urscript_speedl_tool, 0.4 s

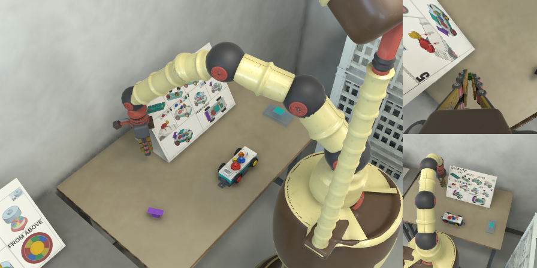R -224 1365 1118, 6 100 2, 21 0 -98, 8. Base. Camera 1446, -1 75 66, 100 1 0

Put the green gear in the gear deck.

speedl(in_tool([0.204, 0.077, -0.051, -0.02, -0.04, 0.34]), a=5)
rq_move(255)
set_base([0.000, 0.000, 0.000])
